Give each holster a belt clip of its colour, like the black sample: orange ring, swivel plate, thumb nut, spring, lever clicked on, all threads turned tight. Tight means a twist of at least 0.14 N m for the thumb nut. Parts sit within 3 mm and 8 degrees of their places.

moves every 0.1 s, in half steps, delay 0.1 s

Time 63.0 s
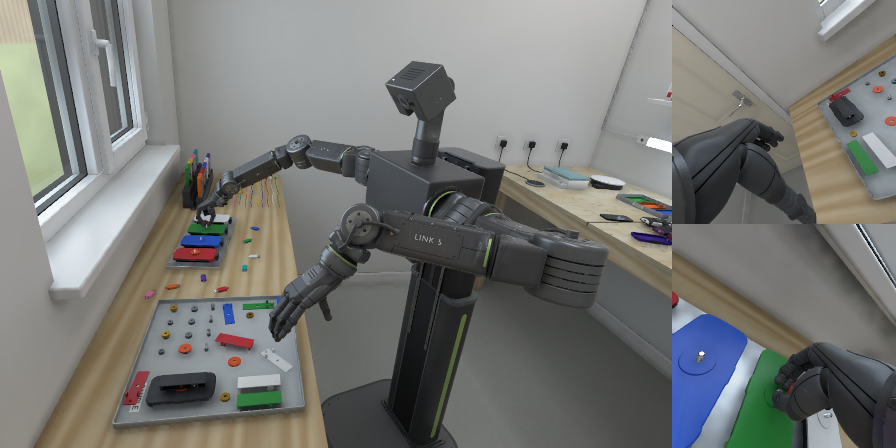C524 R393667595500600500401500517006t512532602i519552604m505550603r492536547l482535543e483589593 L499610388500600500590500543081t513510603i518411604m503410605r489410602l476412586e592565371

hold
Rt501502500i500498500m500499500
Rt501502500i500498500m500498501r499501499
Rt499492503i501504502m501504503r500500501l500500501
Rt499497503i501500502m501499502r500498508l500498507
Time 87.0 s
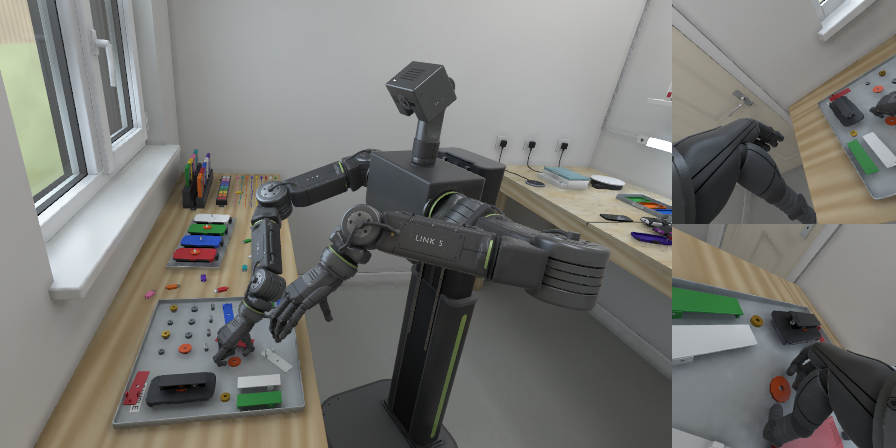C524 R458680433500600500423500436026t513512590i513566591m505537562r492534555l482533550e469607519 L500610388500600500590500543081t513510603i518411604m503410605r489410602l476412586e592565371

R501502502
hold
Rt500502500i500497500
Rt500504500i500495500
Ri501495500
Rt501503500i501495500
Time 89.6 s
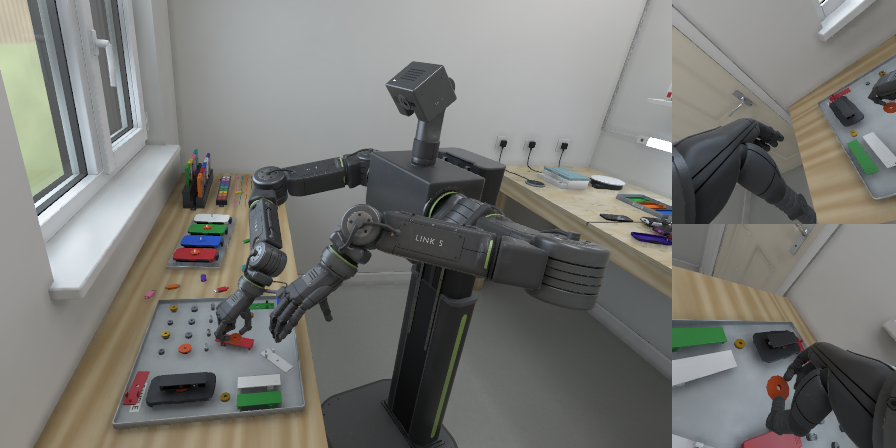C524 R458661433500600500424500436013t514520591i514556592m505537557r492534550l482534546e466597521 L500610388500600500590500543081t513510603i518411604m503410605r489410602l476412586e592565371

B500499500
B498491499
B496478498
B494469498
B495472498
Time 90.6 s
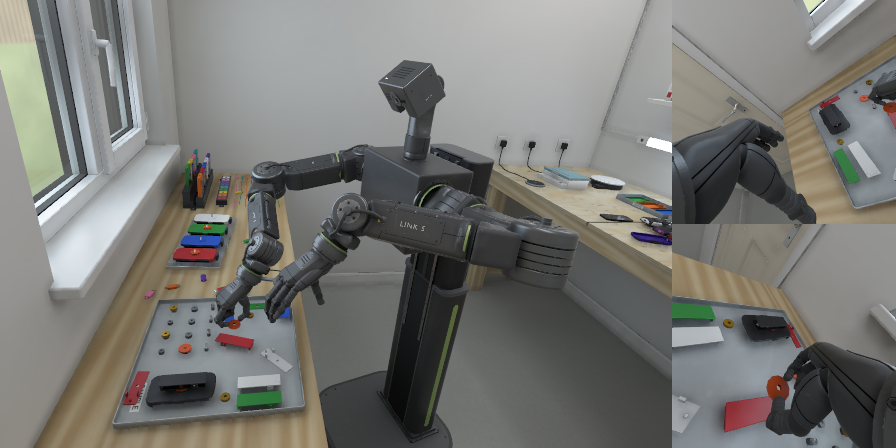C524 R455661444500600500423500436013t514520591i514556592m505537557r492534550l482534546e463597533 L496611399500600501590500543081t513510603i518411604m503410605r489410602l476412586e589565383

hold
hold
hold
hold
hold
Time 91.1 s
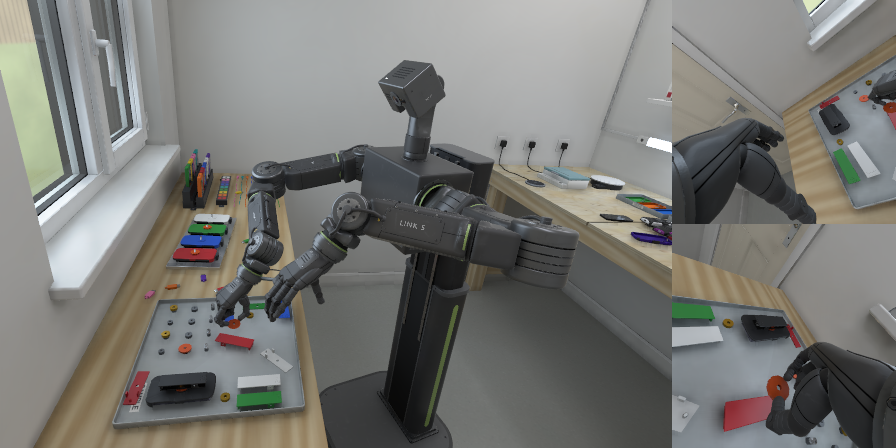C524 R454661445500600500423500436013t514520591i514556592m505537557r492534550l482534546e463597533 L496610400500600500590500543081t513510603i518411604m503410605r489410602l476412586e588565382

hold
hold
R491490526500502500500
R478482551500504500500
R459478588500506500500
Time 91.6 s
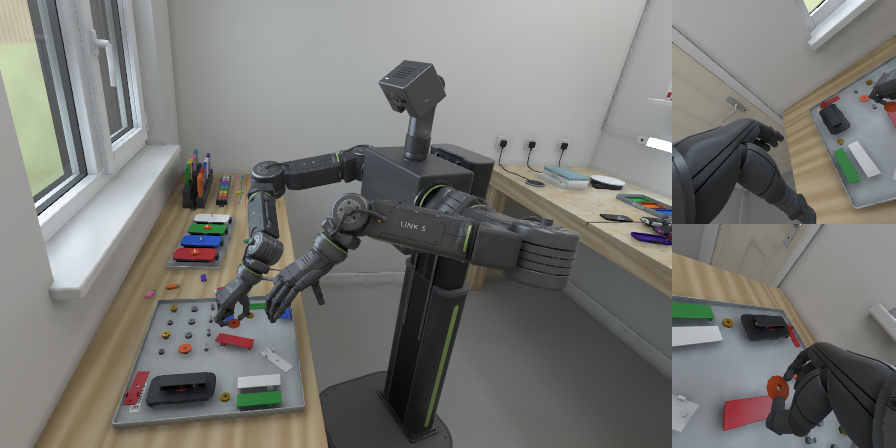C524 R454661447500600500423500436013t514520591i514556592m505537557r492534550l482534546e463597534 L496610399500600500590500543081t513510603i518411604m503410605r489410602l476412586e589565382

R444480619500508500500e481476611
R434486641500510500500e488480631
R430490649500512500500e498480636
R430496649500512500500e508482635
R430498649500512500500e517484628
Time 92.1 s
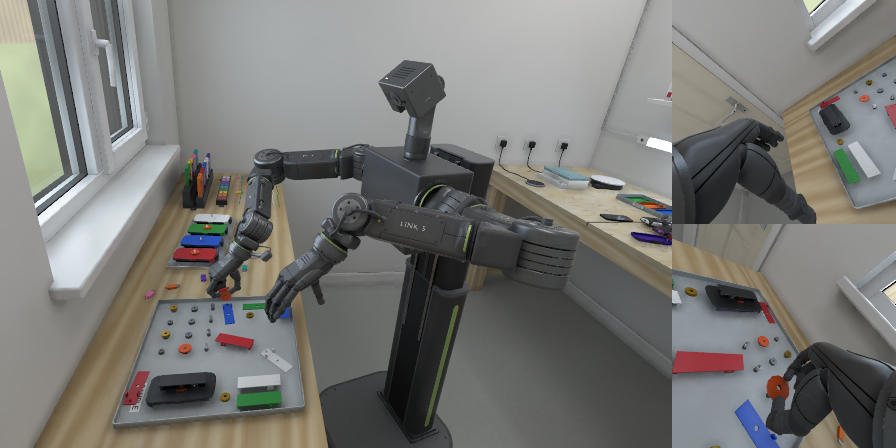C524 R442657471500600500419500441013t514520591i514556592m505537557r492534550l482534546e460593556 L496610400500600500590500543081t513510603i518411604m503410605r489410602l476412586e589565382

R430498649500512500500t500501499i501496498e526482625
R430498649500512500500
R430498649502512499500
R430500649502512499500
R430500649500512500500
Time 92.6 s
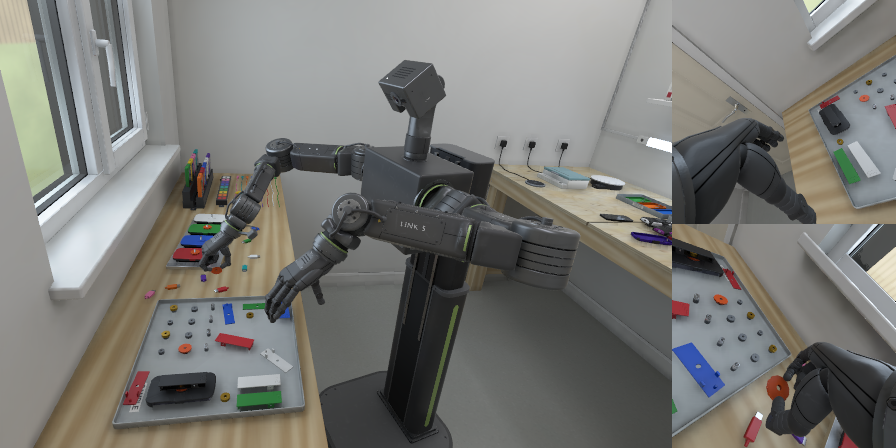C524 R428657502500600500414500448013t514520591i515556592m505537557r492534550l482534546e466590582 L496610400500600500590500543081t513510603i518411604m503410605r489410602l476412586e589565382

R430500649500512500500e545486580
R432498648500510500500t500502499i501495498e543486569
R430498646500512500500m500500499e541484560
R430498646501512502500
R429500648501512502500
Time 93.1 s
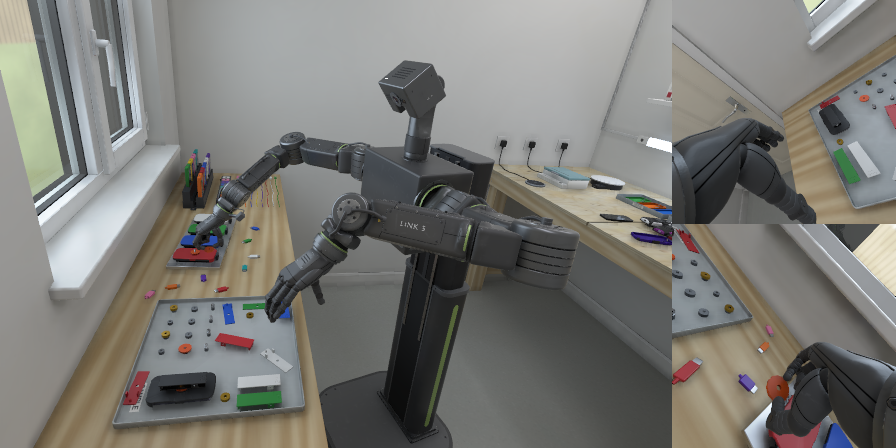C524 R413657532501600499410500455013t514520591i515556592m505537557r492534550l482534546e475587599 L496610400500600500590500543081t513510603i518411604m503410605r489410602l476412586e589565382

R430502649501512502500
R432508648500512500500
R435516640500510500500
R441524624501510502500
R454528594
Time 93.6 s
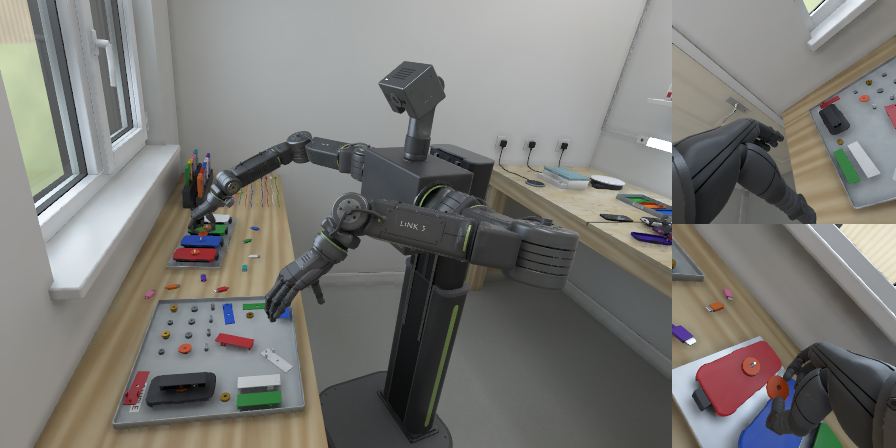C524 R399659562501600499407500463013t514520591i515556592m505537556r492534550l482534546e481588606 L496610400500600500590500543081t513510603i518411604m503410605r489410602l476412586e589566382

R472530563501506502500
R488522532
R496510514
Ri500496499
Rt500501499
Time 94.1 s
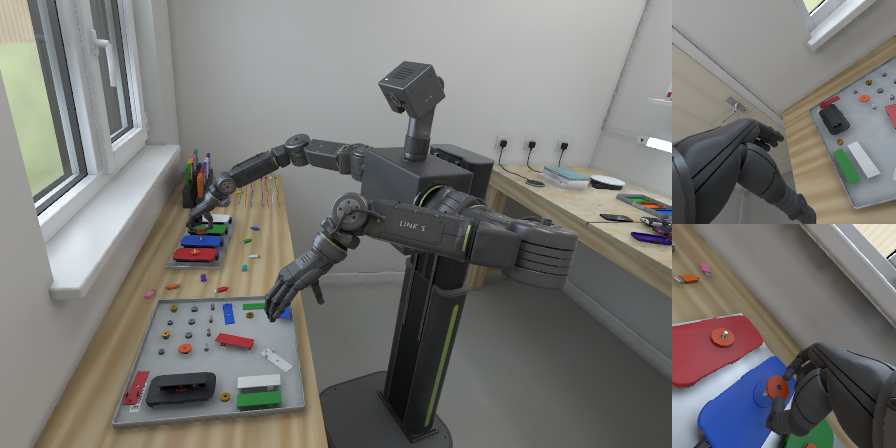C524 R394664573500600499406500466013t514520591i515556592m505537556r492534550l482534546e480590604 L496610400500600500590500543081t513510603i518411604m503410605r489410602l476412586e588566382

hold
Rm500500501
hold
hold
R505498496
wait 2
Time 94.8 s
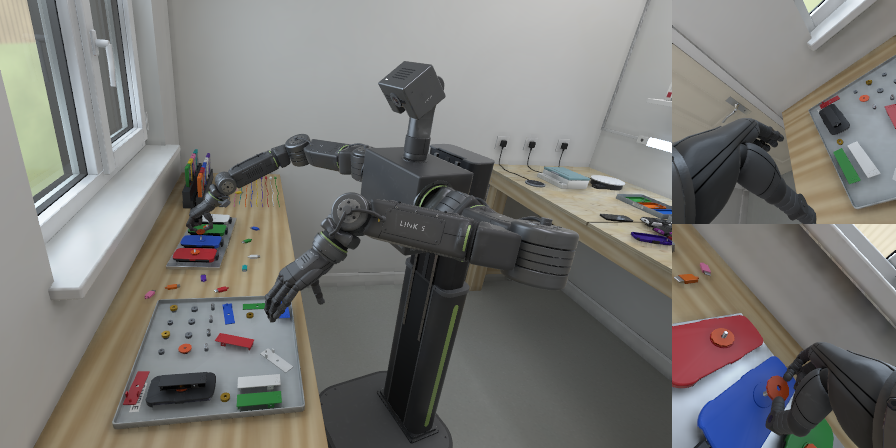C524 R394664572500600499406500466013t514520591i514555592m505537557r492534550l482534546e480590604 L496610400500600500590500543081t513510603i518411604m503410605r489410602l476412586e588566382

hold
R502498499
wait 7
R503500500
R504504502e496494495
R503508503501498502500
R503512503
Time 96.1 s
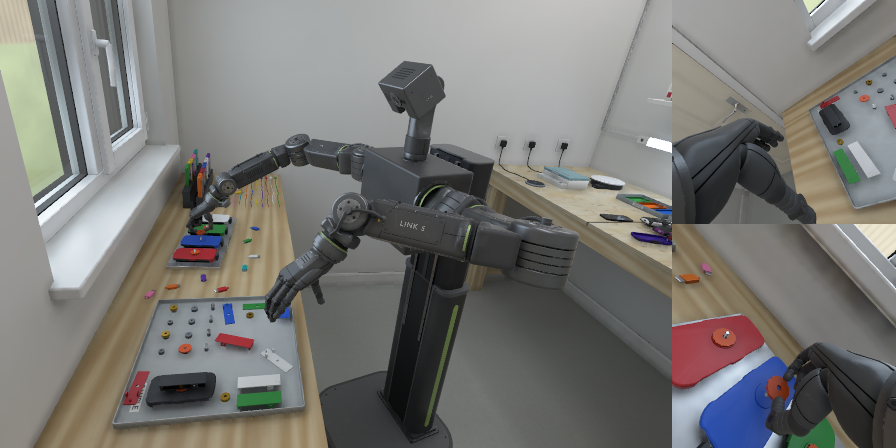C524 R395665572500600500406500466013t514520591i514555592m505537557r492534550l482534546e480590604 L496610400500600500590500543081t513510603i518411604m503410605r489410602l476412586e588566382

R501514502
R503514500
R503510500
R503508500
hold
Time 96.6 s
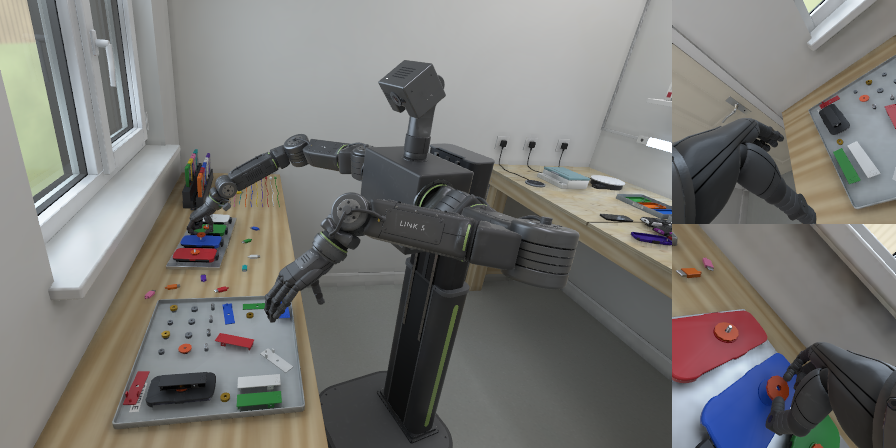C524 R395667573500600500406500465013t514520591i514555592m505537557r492534550l482534546e479590603 L496610400500600500590500543081t513510603i518411604m503410605r489410602l476412586e588565382

R503504500
hold
hold
R502500499
R502500499
R502502499
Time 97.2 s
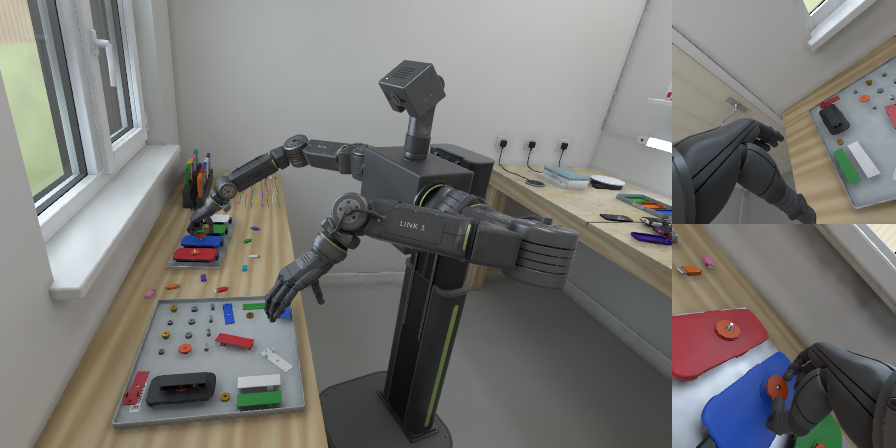C524 R395668573500600500406500465013t514520591i514555592m505537557r492534550l482534546e479591603 L496610400500600500590500543081t513510603i518411604m503410605r489410602l476412586e588565382

R503506500
R503508500
R503510500
R503510500i500497499
R503508500t500501500i500499500
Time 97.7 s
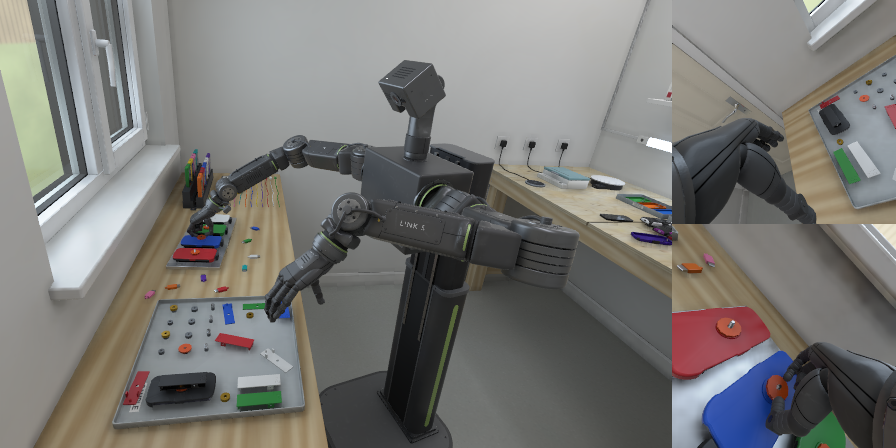C524 R395670573500600500406500465013t514520591i514555592m505537557r492534550l482534546e479591602 L496610400500600500590500543081t513510603i518411604m503410605r489410602l476412586e588565382

Rt500499500i500501500
Rt500498500i500502500
Rt500497500i500503500
Rt499493500i499508500m500500502r500500502l500500501
Ri499508499m500500504r500500503l500499503
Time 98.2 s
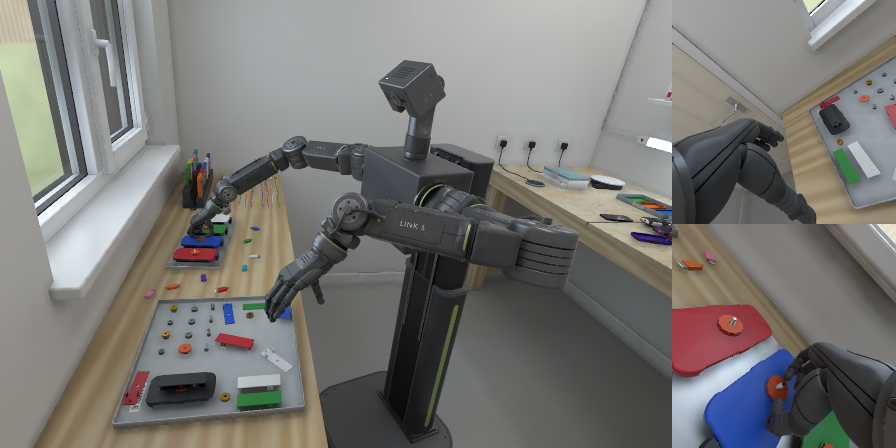C524 R395671573500600500406500465016t514518591i514557592m505537557r492534550l482534546e478592602 L496610400500600500590500543081t513510603i518411604m503410605r489410602l476412586e588565382

Rt499497500m500500504l500499503
hold
Rr500500502l500500501
Rm500500501l500500501
Rt501500500
hold
Rl501500501
hold
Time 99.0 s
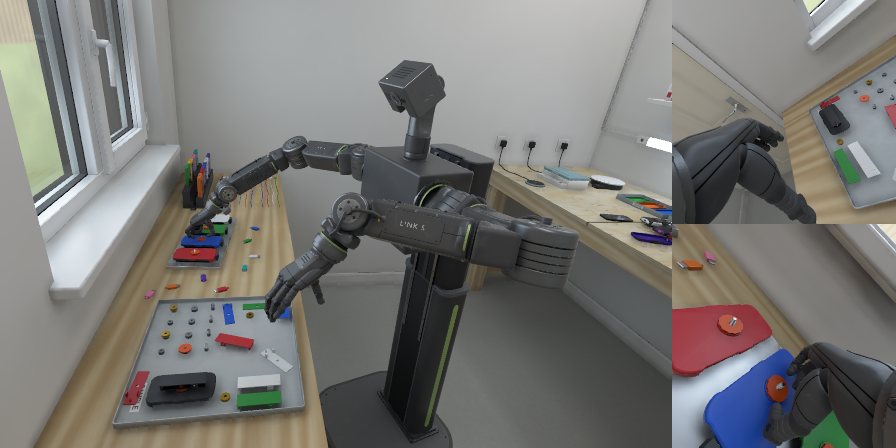C524 R395671573500600500406500465025t514513591i513565591m505537562r492534555l482533550e478592602 L496610400500600500590500543081t513510603i518411604m503410605r489410602l476412586e588565382

hold
R502486499
R502474499
R502460499499500498500
R503454500
R503450500
R503452500
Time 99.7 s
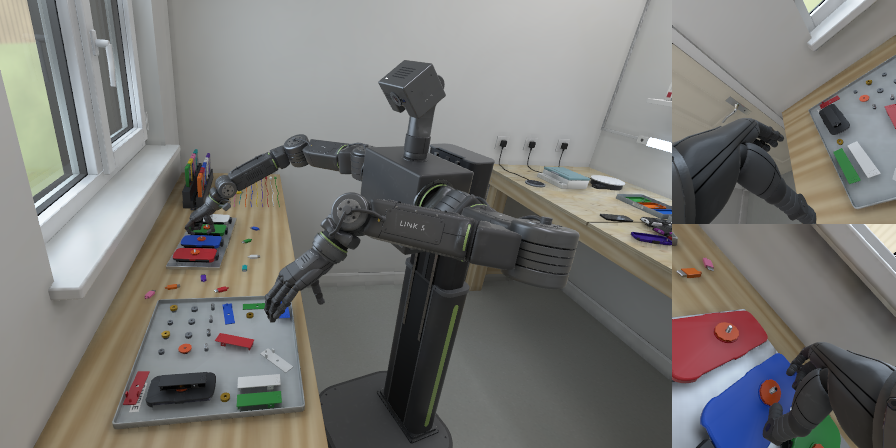C524 R395666572500600500406500465025t514513591i513565591m505537562r492534555l483533550e480590604 L496610400500600500590500543081t513510603i518411604m503410605r489410602l476412586e588565382

R503464500
hold
hold
hold
hold
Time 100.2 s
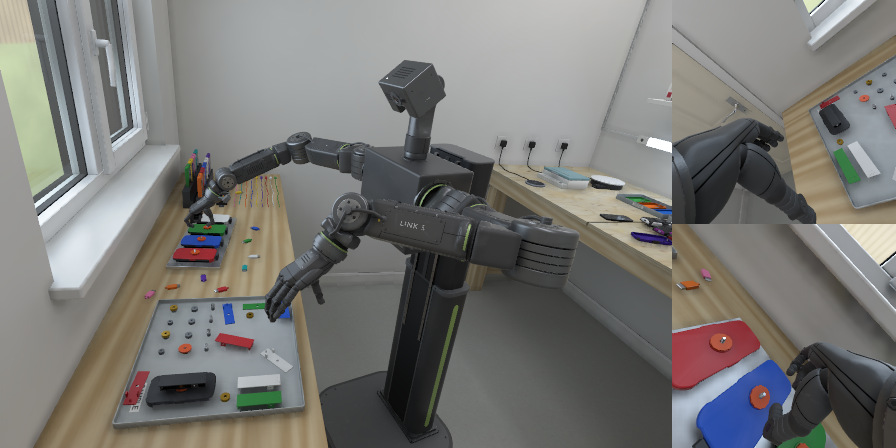C524 R395660573500600500406500465025t514513591i513565591m505537562r492534555l483533550e481588605 L496610400500600500590500543081t513510603i518411604m503410605r489410602l476412586e588565382

Ri500501502m500500501
Rt500497506i500506508m500501510
Rt501489512i502515513m499509527
Rt501481512i504519510m499533539
Rt500481506i506515504m500550530
Rt499489501m501539514
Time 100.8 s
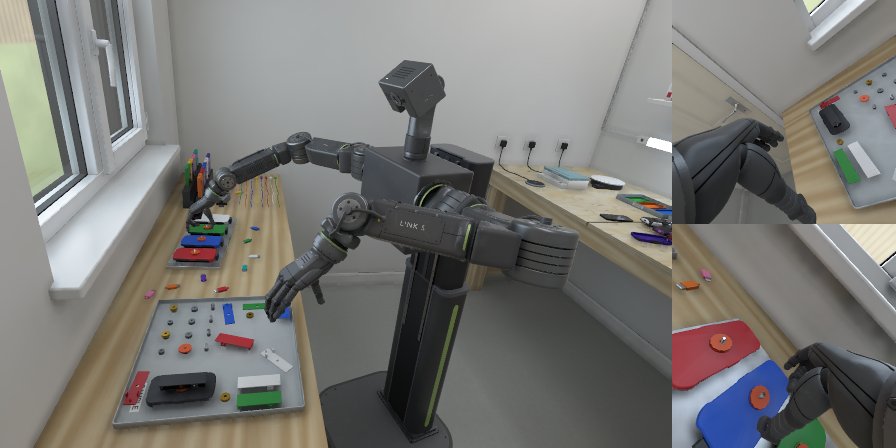C524 R395660573500600500406500465060t514498604i516585605m504556599r492534555l483533550e481588605 L496610400500600500590500543081t513510603i518411604m503410605r489410602l476412586e588565382

Rt498495499m501523502
Rt499498499m501508499
Ri501502499
R505492488501500502500t500506501i501495501m500494500
R510480468t500512501i501489500m500488500
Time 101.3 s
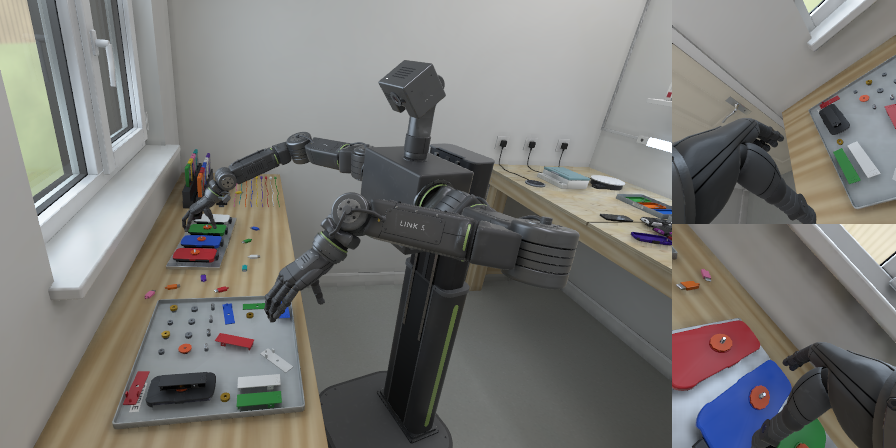C524 R395660573500600500406500465080t513490603i519587605m505589605r492534555l483533550e481588605 L496610400500600500590500543081t513510603i518411604m503410605r489410602l476412586e588565382

R518472432501498502500t500515501i500491500m500488500
R530470393501496502500t500512500i500494499m500489500
R538476363500494500500t500506500i500493499m500489500e474488472
R541484344500494500500t500506500i500492500m500495500
R542490340500494500500i500497500m500496500
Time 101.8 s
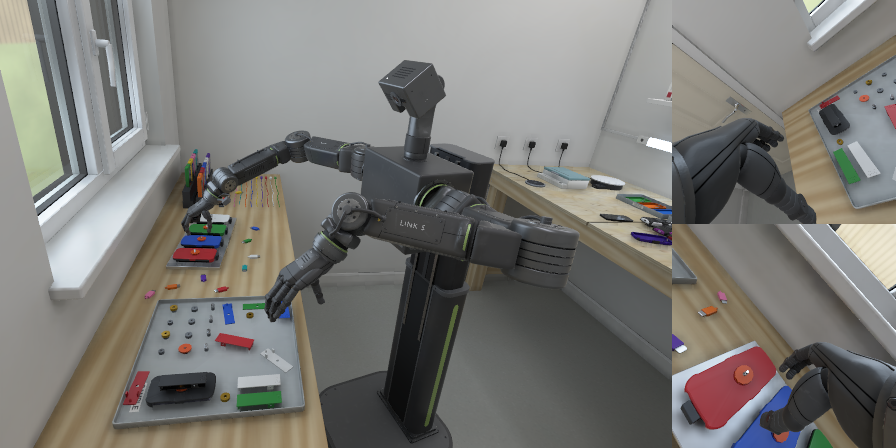C524 R399656555500600500407500463051t513507605i520571606m505570605r492534555l483533550e480587604 L496610400500600500590500543081t513510603i518411604m503410605r489410602l476412586e588565382

R544496339500494500500t500502500
R544496339498494501500t500506499i500498499m500496499r500500499l500500499
R542498340498494501500t500501500i500500499m500499500r500499501l499500500e449504415
R542498340498494501500t500505500i500497500m500497500r500500499l500500499e450500408
R542498340500494500500t500498500i500499500m500501500r500500501l500500501
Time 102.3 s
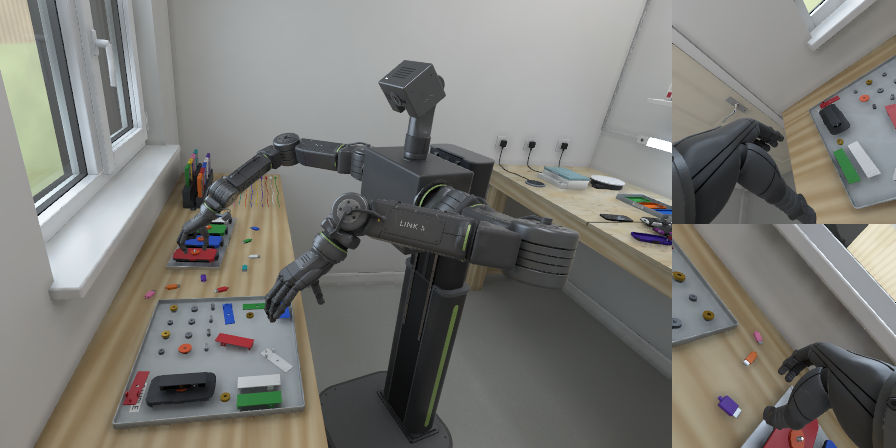C524 R407655521499600501409500459042t513513604i520568605m505567605r492534555l482533550e470587592 L496610400500600500590500543081t513510603i518411604m503410605r489410602l476412586e588565382

R545500340500494500500
R545498340499494498500
R544498342499494498500e470512376
R542498340498494501500e478508369
R542498340498494501500e487508364
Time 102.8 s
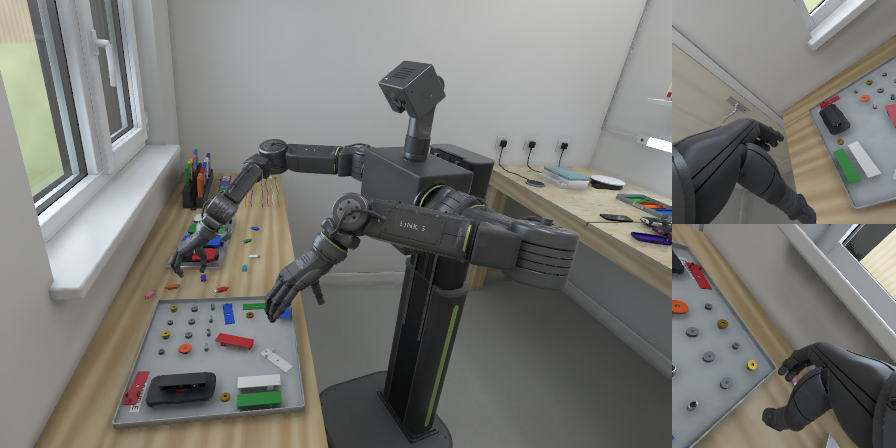C524 R415655488500600501411501455043t513511604i520567605m505567605r492534556l482533551e461588570 L496610400500600500590500543081t513510603i518411604m503410605r489410602l476412586e589565382

R544502342498494501500e496514356
R544506342498494501500e508520356
R542516343498494501500e522526353
R540530353498494501500e534534355
R536544372e543542366
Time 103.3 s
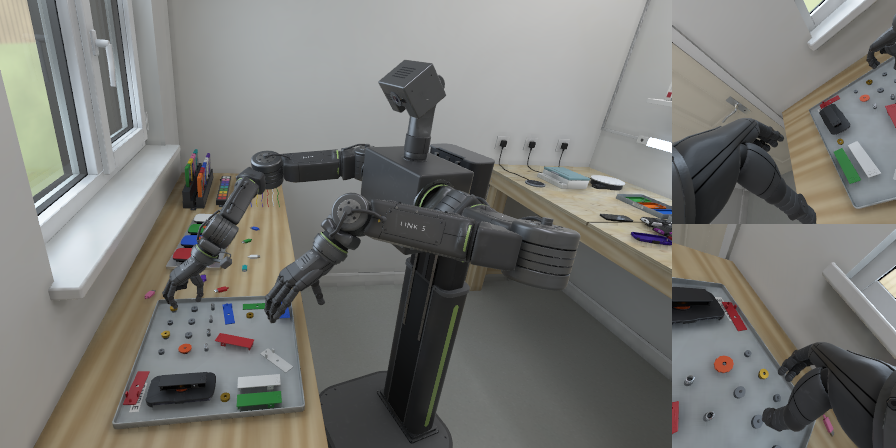C524 R422657455500600501412500452043t513511604i520567605m505567605r492534556l482533551e461591541 L496610399500600500590500543081t513510603i518411604m503410605r489410602l476412586e589565382

R528550403498496501500l500500499
R517548440
R509534474
R503520495
hold
